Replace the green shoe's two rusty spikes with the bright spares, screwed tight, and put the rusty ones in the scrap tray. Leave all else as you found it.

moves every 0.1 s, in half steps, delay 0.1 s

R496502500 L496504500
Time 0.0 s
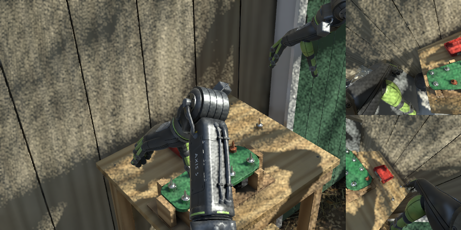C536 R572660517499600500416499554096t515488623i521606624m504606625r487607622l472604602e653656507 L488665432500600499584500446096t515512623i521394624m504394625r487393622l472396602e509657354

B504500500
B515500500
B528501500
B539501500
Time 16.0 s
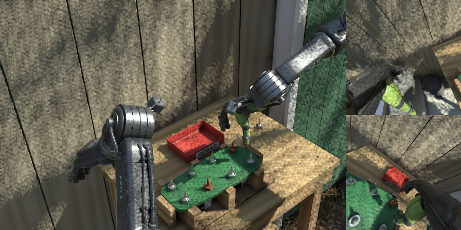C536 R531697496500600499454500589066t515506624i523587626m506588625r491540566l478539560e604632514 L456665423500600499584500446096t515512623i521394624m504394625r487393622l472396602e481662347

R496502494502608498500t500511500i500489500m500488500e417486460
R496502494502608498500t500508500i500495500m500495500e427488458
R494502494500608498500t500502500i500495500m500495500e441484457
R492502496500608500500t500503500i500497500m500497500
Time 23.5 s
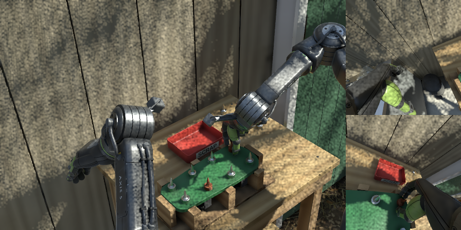C536 R529708496499600499492501600031t515524624i524570625m506570625r490541561l479540557e590643514 L456665423500600499584500446096t515512623i521394624m504394625r487393622l472396602e481662347

R500500498502604498500r500500502l500500502e447464453
R498498500500604498500
R496500500500604500500r500499501
R498504498500604500500r500499501e478518493
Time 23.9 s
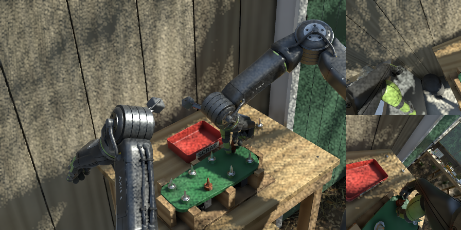C536 R529707496500600500566500575031t515524624i524570625m506570625r490542564l478539559e577637504 L456665423500600499584500446096t515512623i521394624m504394625r487393622l472396602e481662347

R498504498500604498500
R498504498500604498500r500499501
R496504498502602498500
R496504498502602500500
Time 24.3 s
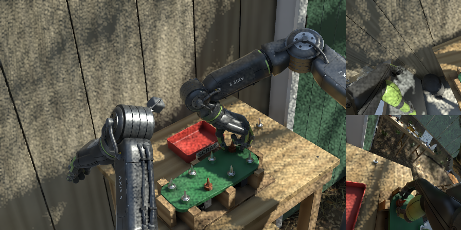C536 R529708495500600500600500505031t515524624i524570625m506570625r490541566l478539559e572642504 L456665423500600499584500446096t515512623i521394624m504394625r487393622l472396602e481662347

R496504498500602500500e535506527
R498504500500604500500
R496502500502604500500
R496504498500604500500
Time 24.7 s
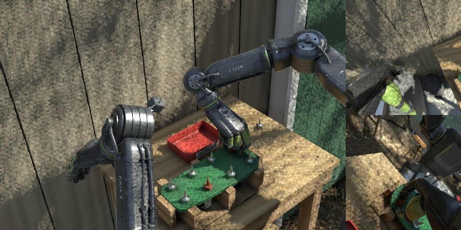C536 R529708495500600500574500433031t515524624i524570625m506570625r490540566l478539559e578644509 L456665423500600499584500446096t515512623i521394624m504394625r487393622l472396602e481662347

R496504498500604500500
R496504500500604500500
R496504500500604500500e599496530
R498504498500592500500e593508526
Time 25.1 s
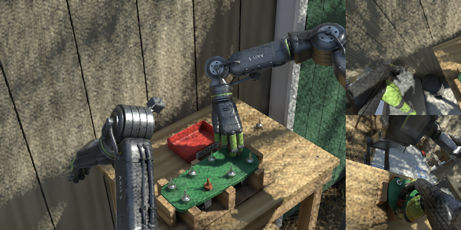C536 R529708495500600500504500400031t515524624i524570625m506570625r490540566l478539559e594644516 L456665423500600499584500446096t515512623i521394624m504394625r487393622l472396602e481662347

R498504498500572500500
R496504500500550500500e550504509
R496504500500528500500
R496502498500512500500e520508504
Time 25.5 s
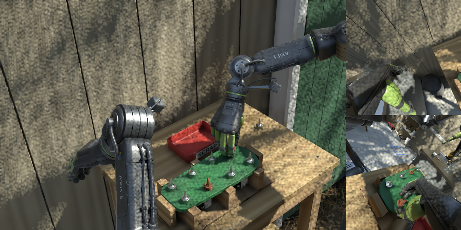C536 R529708495500600500453500412031t515524624i524570625m506570625r490540566l478539559e609644520 L456665423500600499584500446096t515512623i521394624m504394625r487393622l472396602e481662347

R498502500
hold
hold
hold
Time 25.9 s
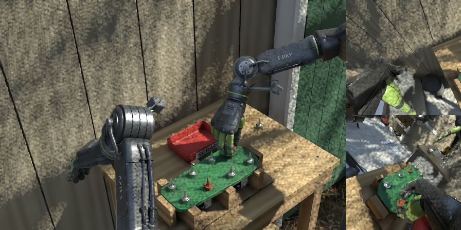C536 R529708495500600499445500416031t515524624i524570625m506570625r490540566l478539559e611645520 L456665423500600499584500446096t515512623i521394624m504394625r487393622l472396602e481662347

Rt500511500i500489500m500489500
Rt500503500i499499500m500498500
R496502500502498500500t501511498i499495499m500494498r500500498l501500498
R496502500502496500500t502518494i498494497m500494496r500500497
R496502498500488500500t502523492i499490497m499490496r500500497l501500497
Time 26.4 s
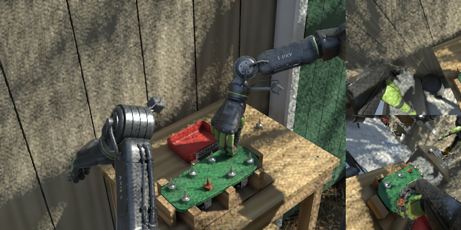C536 R529708495500600500446500416022t515528624i524565625m506565625r490540566l479539559e610645520 L456665423500600499584500446096t515512623i521394624m504394625r487393622l472396602e481662347

R496502496498474500500i499493498r500500497
R496502498500454500500t501522492i499492498m500493498r500500497l501500498
R496502498500430500500i499491498m500493498r500500497l500500498
R496502498500414500500m500492497r500500497l500500498
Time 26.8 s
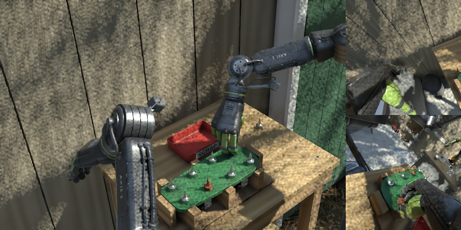C536 R529709496500600500464500407014t516532623i523562624m506560623r490540562l479539556e606647520 L456665423500600499584500446096t515512623i521394624m504394625r487393622l472396602e481662347

R496504498500408500500l500500498
R496504498500406500500i498490497r500501497l500501498
R498504500500408500500l500501498
R498502500500408500500
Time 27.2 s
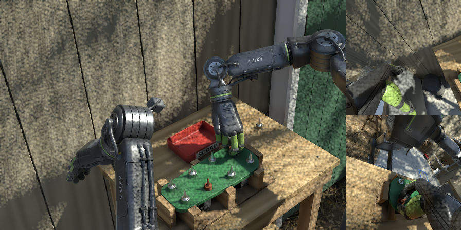C536 R529709495500600500529500404013t516533623i524562625m506560624r490540559l479540553e589649516 L456665423500600499584500446096t515512623i521394624m504394625r487393622l472396602e481662347

R498504502500408498500
R498504502500408498500r500501499l500501499
R498504502500410500500
R498504502500410500500t501518494i499492497m500493497l500501499
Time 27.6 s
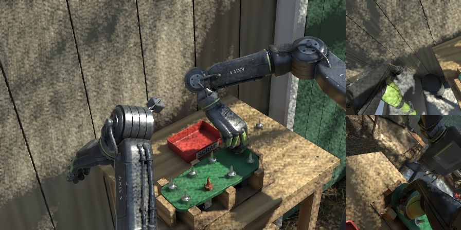C536 R529709495500600500584500446013t516533623i523562625m506561624r490541557l478541552e577650510 L455665423500600499584500446096t515512623i521394624m504394625r487393622l472396602e481662347

R498504502500410500500t500515496i499493498m500495498r499501499
R496504502500410500500
R496502502500410500500t501515495r499502499
R496504502500410500500t502518493i499492497m500493497
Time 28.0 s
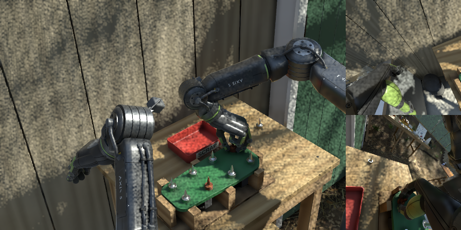C536 R529709496500600500599500512014t515532624i523562625m506561624r490542556l478542551e573648506 L456665423500600499584500446096t515512623i521394624m504394625r487393622l472396602e481662347

R496504502500410500500t502520493i499491497m500492497r500501500
R496504502500412500500t503521492m500491497
R496502504500412500500
R496504504500410500500m500491496
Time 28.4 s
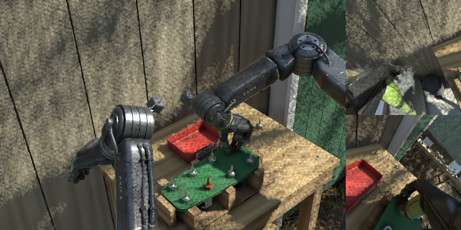C536 R529709496500600500569500572013t515532624i524561624m506561624r490543556l478542551e576645508 L456665423500600499584500446096t515512623i521394624m504394625r487393622l472396602e481662347

R496504504500410500500
R494504504498410500500
R494504504498410500500
R494504502498410502500
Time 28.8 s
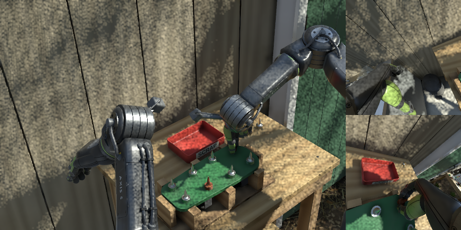C536 R529708496501600500507500600013t515531624i523560624m506560624r490543556l478542551e586643513 L456665423500600499584500446096t515512623i521394624m504394625r487393622l472396602e481662347

R492504502498410502500t503523491m500493497
R492504502498410502500
R492504500498410502500
R492504500500420502500
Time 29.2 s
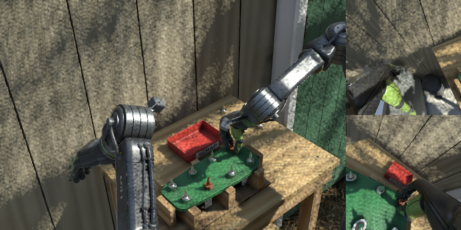C536 R529708496501600500442501581013t515531624i523560624m506560623r490543556l478542551e604646519 L456665423500600499584500446096t515512623i521394624m504394625r487393622l472396602e481662347

R492504500500438502500
R494502502498462500500
R494502502498484500500
hold
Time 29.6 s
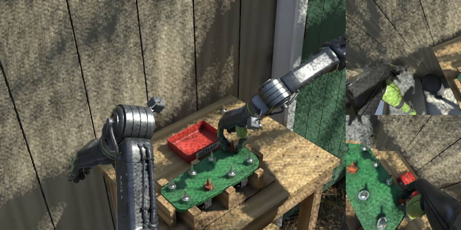C536 R529708496501600501411500545013t516531624i524560624m506560624r490543556l478542551e616650522 L456665423500600499584500446096t515512623i521394624m504394625r487393622l472396602e481662347

hold
R496502500500500500500
hold
hold
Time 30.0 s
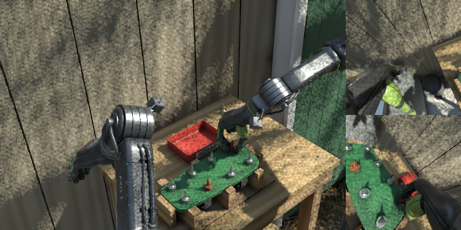C536 R529708496500600501410500543013t516532623i524561624m506560624r490543556l478542551e616650522 L456665423500600499584500446096t515512623i521394624m504394625r487393622l472396602e481662347

hold
R496502500500500500500
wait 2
Rt502522492i498491496
Rt501516495i499493498m500495498
R494502502498506500500t500505499i500498500m500498500
R492502502496514500500t500499500i500501500m500501500
R494502502498528500500t500497500i500504500m500504500
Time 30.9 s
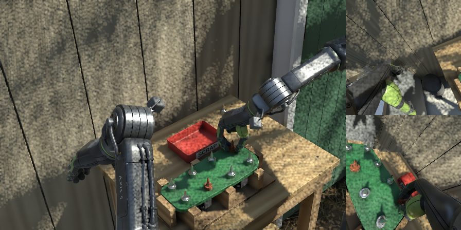C536 R529708496500600501411499545014t516531624i524561625m506560624r490543556l478542551e616650522 L456665423500600499584500446096t515512623i521394624m504394625r487393622l472396602e481662347

R496502502500546500500t500496499i500506500m500506500
R496502500500572498500t500495500i500507501m500507501r500500503l500499501
R496502500500596498500t500496500m500506501r500498506l501498505e414476480
R498500500502604498500r500496505l500498504
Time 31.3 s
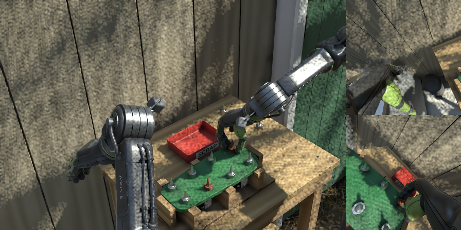C536 R528708496500600499431500573025t515526624i524566625m506566624r490543556l478541551e607648521 L456665423500600499584500446096t515512623i521394624m504394625r487393622l472396602e481662347

R500500502502606498500i500501500r500498505l501498504e413482468
R500502500502606498500t500500501i500501500r500501503l501498503e421464458
R500502498502606498500r500501503l501499503e427440444
R500500498502604498500r500500502e439454449
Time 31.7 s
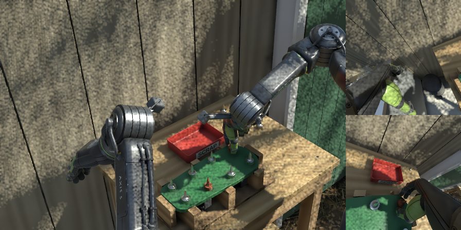C536 R528708496500600499504501600031t515523624i524569625m506569625r490541563l479538556e587642513 L456665423500600499584500446096t515512623i521394624m504394625r487393622l472396602e481662347

R500500498500604498500e451472457
R500502500500604498500r500499501l500501501
R498500500500604498500e474510485
R498504498500604498500r500500501l500501501
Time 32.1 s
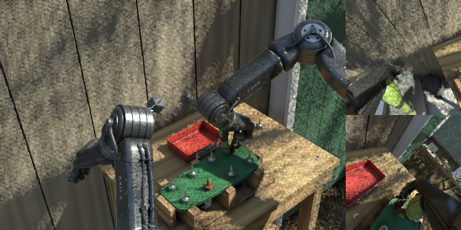C536 R529707496500600500574500567031t515523625i524569625m506569625r490540565l479538558e575636503 L456665423500600499584500446096t515512623i521394624m504394625r487393622l472396602e481662347

R498504496502604500500
R498504498502602500500
R498504498500602500500
R498504498500604500500
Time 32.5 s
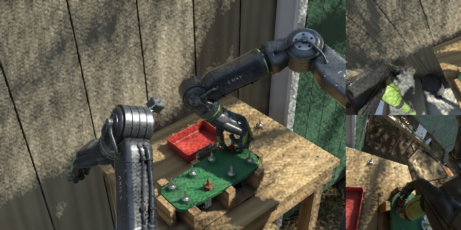C536 R529707496500600501600500494031t515524625i524569625m506569625r490540566l478539559e572641503 L456665423500600499584500446096t515512623i521394624m504394625r487393622l472396602e481662347

R498504498500604500500
R498504498500604500500
R498504498500604498500
R496504498500604498500
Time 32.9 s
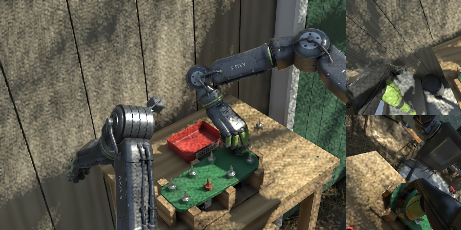C536 R529708495500600500565500424031t515524625i524569625m506569625r490540566l478539559e580644510 L456665423500600499584500446096t515512623i521394624m504394625r487393622l472396602e481662347

R496504498500604500500
R496504498502602500500e599500534
R496504498502598500500e599508530
R496504498500580500500
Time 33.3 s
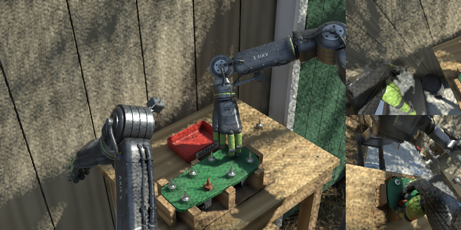C536 R529708495501600500492500400031t515524625i524569625m506569625r490540566l478539559e597644517 L456665423500600499584500446096t515512623i521394624m504394625r487393622l472396602e481662347

R498504498500558502500
R498504498500536500500
R498502500500518500500
R496504500
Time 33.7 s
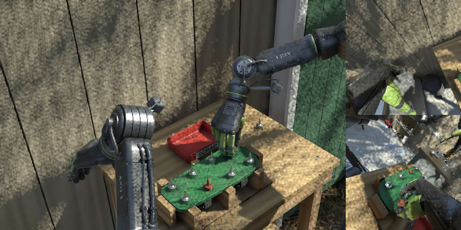C536 R529708495500600500449500414031t515524625i524569625m506569625r490540566l478539559e610643520 L456665423500600499584500446096t515512623i521394624m504394625r487393622l472396602e481662347

hold
hold
Rt500503499i500499500
R496502502t500507499i500489500m500490500
hold
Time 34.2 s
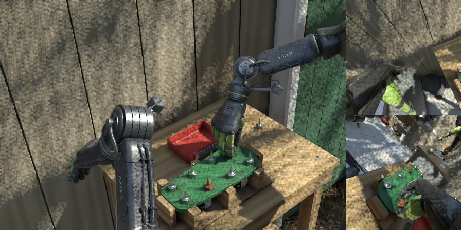C536 R529708495500600500445500416030t515524625i524569625m506569625r490540566l478539559e610643520 L456665423500600499584500446096t515512623i521394624m504394625r487393622l472396602e481662347

R496502502500498500500t500502500i500500499m501500500
R496502500500496500500t501508498i499501499m500501499r500500499l500500499
R496502500500486500500t501517495i499497498m500497497r500500497l501500497
R498502500500472500500t502525491i499490497m499490496
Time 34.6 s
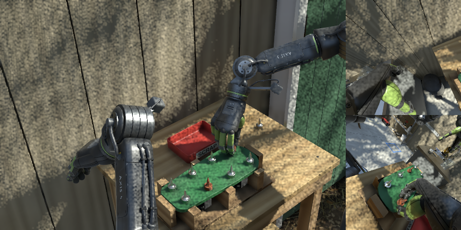C536 R528708496500600500447500415020t515529624i523564625m506565625r490540566l478539559e610643520 L456665423500600499584500446096t515512623i521394624m504394625r487393622l472396602e481662347

R496502498500452500500t502523492i499491497r500500497l501501497
R496502496500428500500i499490497m500493497r500500497l501501498
R496502498500412500500t501521492l500500498
R496502498500408500500r500500497l500500498
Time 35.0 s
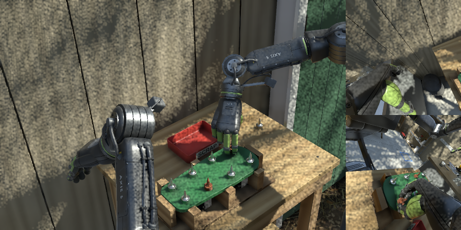C536 R529709496500600500472500404013t516533623i523562624m506561623r490540563l479540556e602646519 L456665423500600499584500446096t515512623i521394624m504394625r487393622l472396602e481662347

R498502498500408500500i498489496l500500498
R498504500500406500500r500501497l500501498
R498504500500406498500
R498504502500408498500
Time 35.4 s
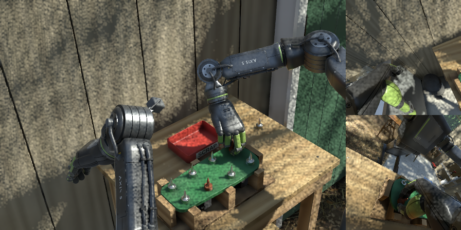C536 R529709496499600500547500412013t516533623i524562624m506562623r490540559l479540553e585649514 L456665423500600499584500446096t515512623i521394624m504394625r487393622l472396602e481662347

R498504502500410500500t502517494i498491497m500493498r500501498l500501498
R498504502500410500500t502514496i499492498m500494499
R498504502500410500500t502517494i498491497m500493497
R496502502500410500500t501515495i499492498m499494498r499501499
